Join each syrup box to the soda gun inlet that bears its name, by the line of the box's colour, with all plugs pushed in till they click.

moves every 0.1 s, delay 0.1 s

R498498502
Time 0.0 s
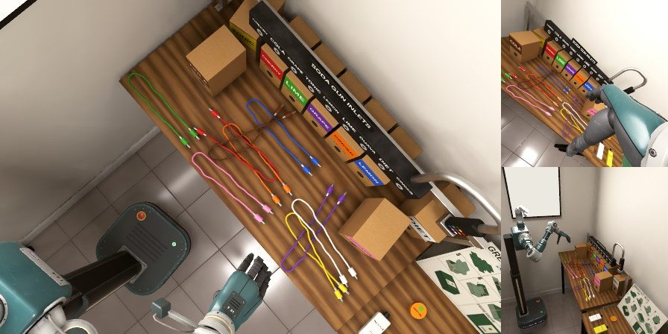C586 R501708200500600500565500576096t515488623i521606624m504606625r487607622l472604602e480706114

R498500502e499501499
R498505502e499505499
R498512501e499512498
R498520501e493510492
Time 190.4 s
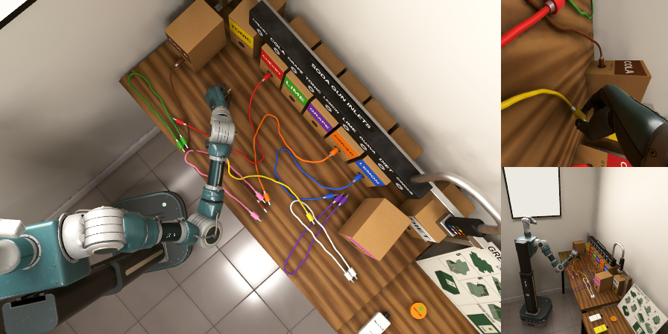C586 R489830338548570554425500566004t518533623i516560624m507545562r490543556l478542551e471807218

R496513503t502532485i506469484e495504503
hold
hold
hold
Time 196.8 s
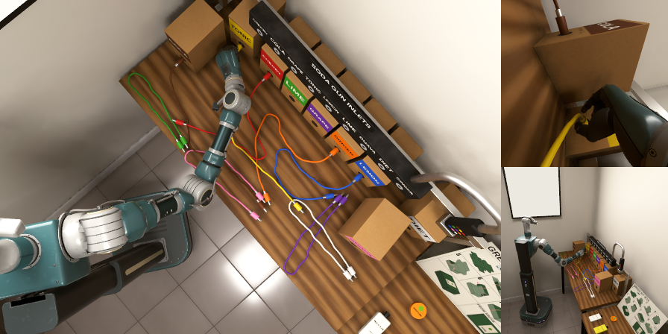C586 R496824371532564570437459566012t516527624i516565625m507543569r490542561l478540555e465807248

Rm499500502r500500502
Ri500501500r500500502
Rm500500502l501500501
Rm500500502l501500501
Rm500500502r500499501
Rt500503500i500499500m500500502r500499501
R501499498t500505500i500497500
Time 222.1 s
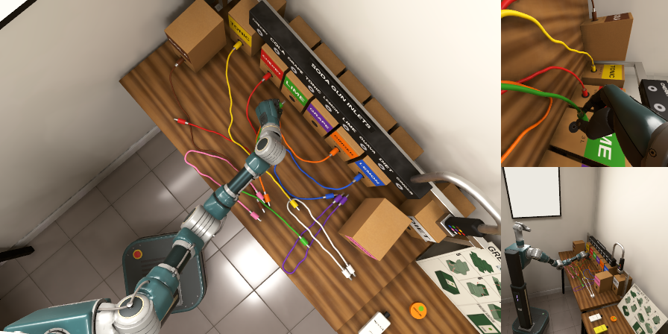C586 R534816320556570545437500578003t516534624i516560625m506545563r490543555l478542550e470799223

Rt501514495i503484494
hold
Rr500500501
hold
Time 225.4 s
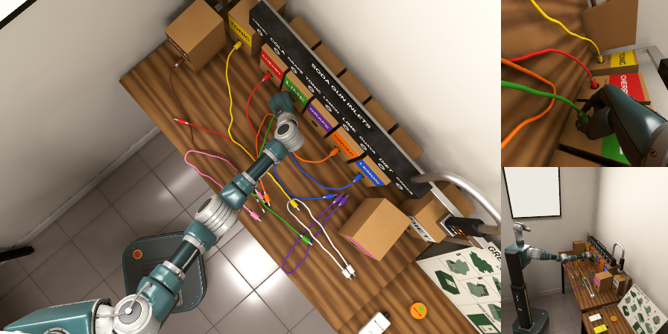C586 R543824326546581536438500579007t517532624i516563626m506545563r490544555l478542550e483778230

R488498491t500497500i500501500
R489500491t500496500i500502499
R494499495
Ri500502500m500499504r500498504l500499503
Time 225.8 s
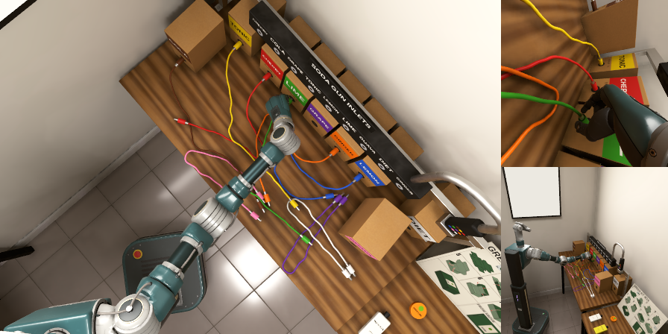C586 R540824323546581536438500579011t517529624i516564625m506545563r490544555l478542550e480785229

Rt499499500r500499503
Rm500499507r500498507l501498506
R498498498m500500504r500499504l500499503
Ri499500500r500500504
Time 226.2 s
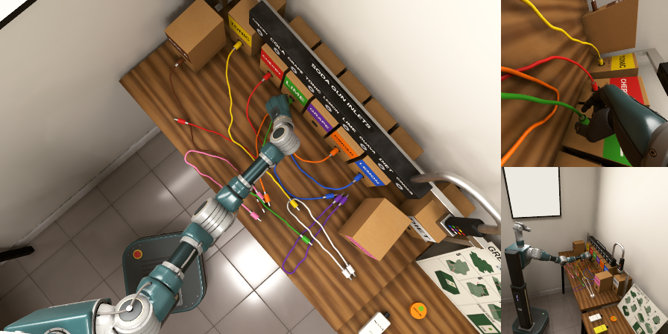C586 R540824323546581536438500579012t516527624i516566625m506543568r490541561l478540555e480785229

Rt499500500m500500502r500500502l501499503
Rm500500502r500500502
Rm500500502r500500502
Rm500500502r500500502l500500502
Rm500500502r500499501
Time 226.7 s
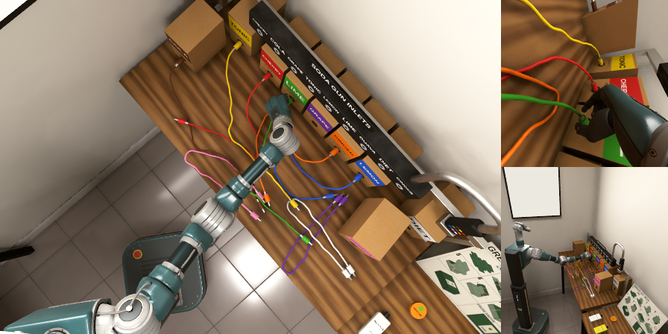C586 R540824323546581536438500579012t515527624i515566625m506543571r490541565l479539559e480785228

Rm500500502r500499501
Rm500500502
R498498498
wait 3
R499499497t500504500i501495500
hold
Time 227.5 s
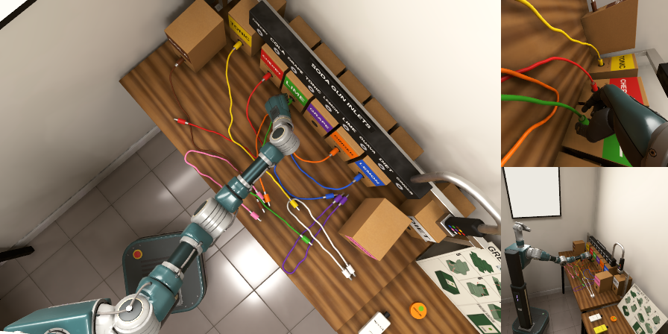C586 R540824323546581536438500579012t515527624i515566625m506543574r490540566l479539560e479786228

R499498497i500495500
Rt500503500i500495500
Rt500503500i500495500
R500499499i500500499
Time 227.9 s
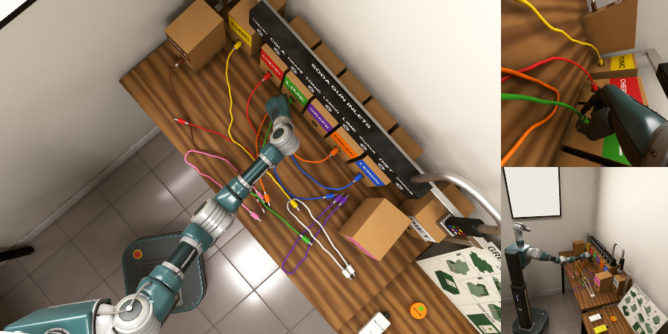C586 R540824323546581536438500579005t515532624i515560626m506543574r490540566l479539560e479786228

R503498500t500503500i500501499
R507496502t500503501
R510495503t500504499i501493499
R512496503t497504498i501491498m500500499r500500499l500500498
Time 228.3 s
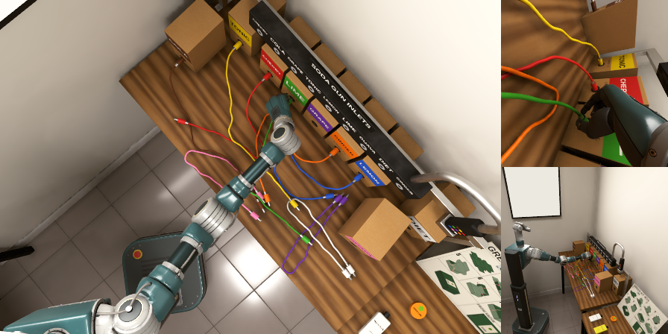C586 R541824324546581536438500578003t517534624i516562625m506543574r490540566l479539560e481784229

R509497502t499507497i502487497m500500498r500500498
R506496501t500508498i502487496m500500497r500500497l501500498
R505497500i502486496l501501498
R505499499t501508498m500500498r500501498
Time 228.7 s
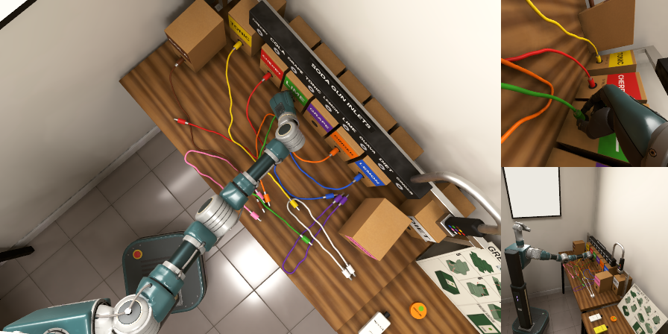C586 R544823326545581537438499578001t515535624i516561626m506543572r490540564l479539558e484776231

hold
R504501497t500507498m500500499l500500499
Rt500503499i501491497
R504500496
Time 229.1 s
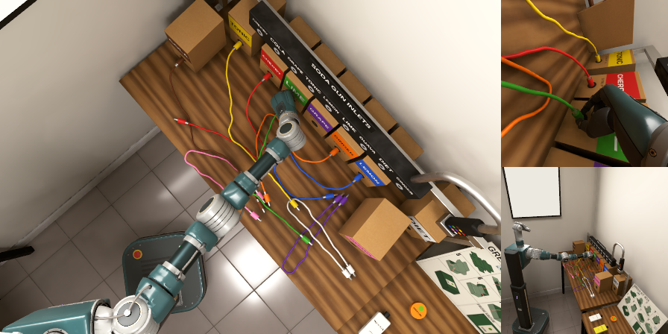C586 R544822326545581537438499578000t515536624i516560625m507543570r490541562l479540556e486773231

hold
hold
R502500496t500502499i501493498l500500501
R501501495t500501500i500498500
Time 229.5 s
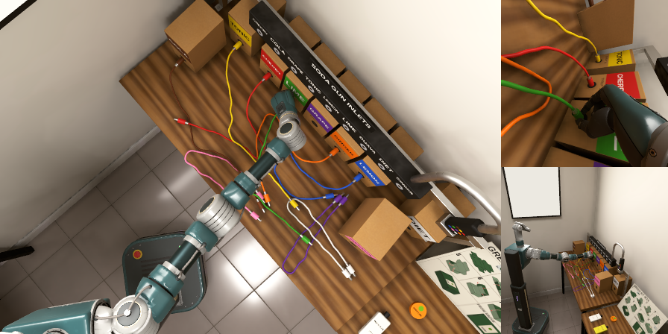C586 R544822326546581537438499578000t515536624i516560625m507543570r490541562l479540556e486773231

Rt500499500i500501500l500500499
R500499495t500498500i500501500l500500499
R497491495t500497500i500500499
R491481494t500497500i500499499
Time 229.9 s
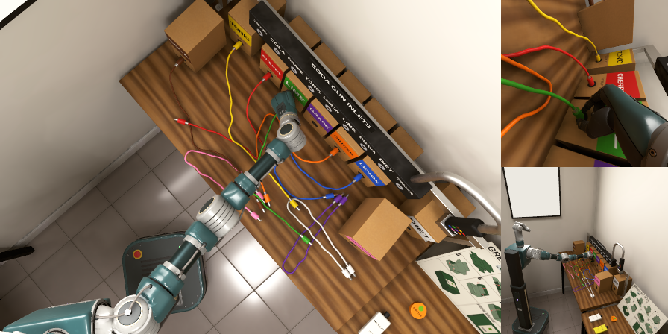C586 R545822326546581537438499578004t515535623i515565626m507543570r490541562l479540556e485777230

R477475492t500494500i500503499m500500501r500500501l500500501
R465475491t500493501i500506500m500500502r500500502l500500502e474529499
R466482492t500493501i500505500l500499502
R476488495m500500502r500500502l500500502
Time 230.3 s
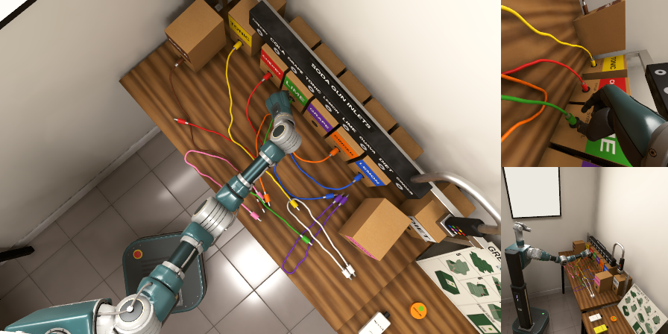C586 R538814323546581536438500579010t515530624i515566625m507543571r490541563l479540557e478786229

R488495497m500500502l500500502
R495497498r500499501
Rr500499501
hold
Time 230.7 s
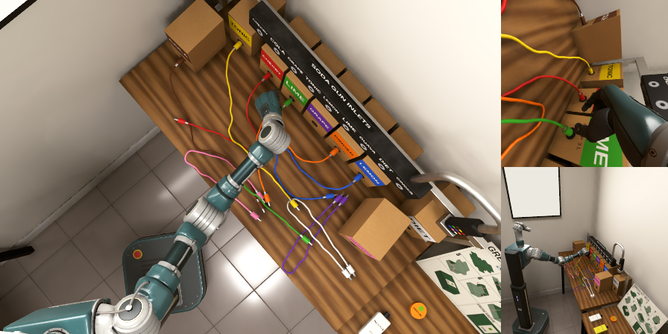C586 R531811323546581536438500579015t515526624i515569625m507543573r490541565l478539559e473790229

hold
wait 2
R503504498502500497500t500501500
R508509497504499495500t501511497i501490498m500500499r500500499l501500499
R512514496506498493500t500502500i500499500m500500501r500500501l501500500
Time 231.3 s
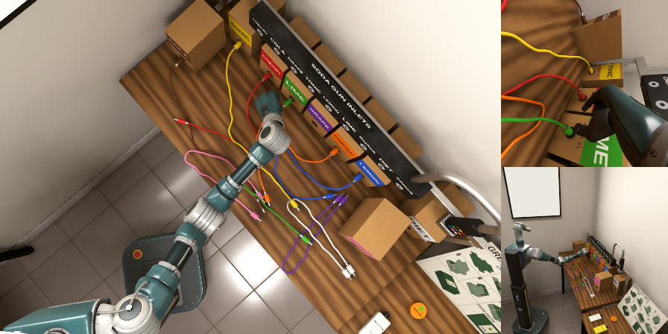C586 R532813323548579538438500579015t515526624i515568625m507543574r490540566l478539559e473790229

R514515495506498493500t501508498i501494498m499500500r499500500
R512518496506499493500t501518494i502483494m500500498r500501498l500500498
R510519498505499494500t500501500i500499500m500501500r499500500l500500501
R506518499t501507498i501493499m500500499r500500499l500500499
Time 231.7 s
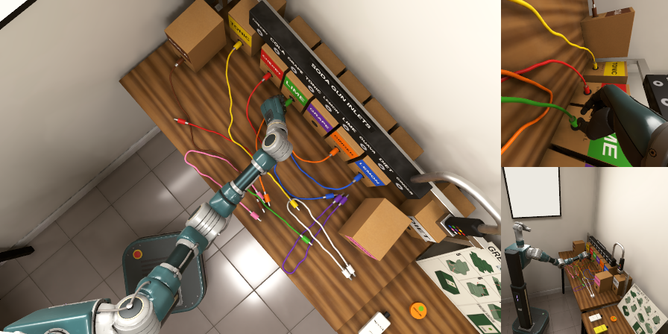C586 R538819322554571545436500577000t516541621i517554621m506543572r490541564l479540558e474794225

R503513500t499487504i498511504m500500502r500500502l500500501
R500508500l500500501
R499503499i498510502
Ri500504500
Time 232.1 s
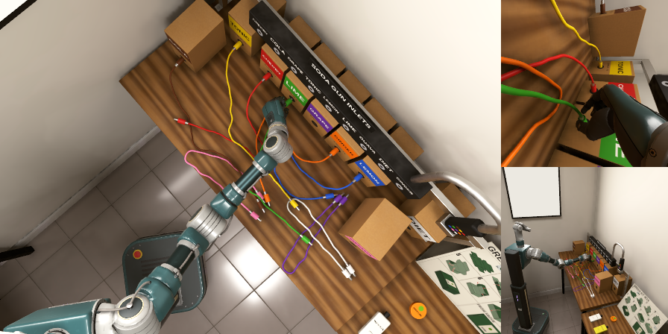C586 R539824322555570546436500577008t515530624i515564625m507543574r490540566l479539559e475795224

Ri500501500
hold
Rt500507500i500496500
Rt500506500i500495500
Rt500506500i500495500
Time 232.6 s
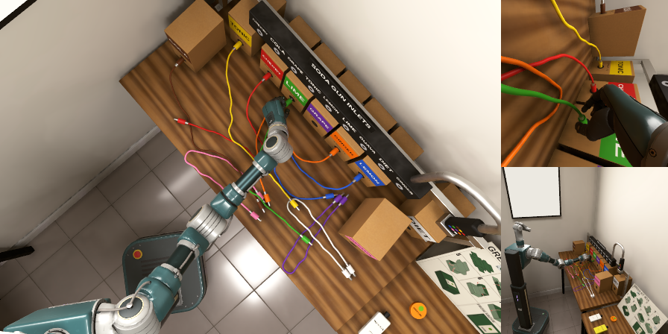C586 R539824322555570546436500577010t515529625i515565625m507543574r490540566l479539560e475795224

Rt500505500i500495500
Ri501495500
Rt500505498i501495498
Rt502518493i503483493m500500497r500500498l500500498
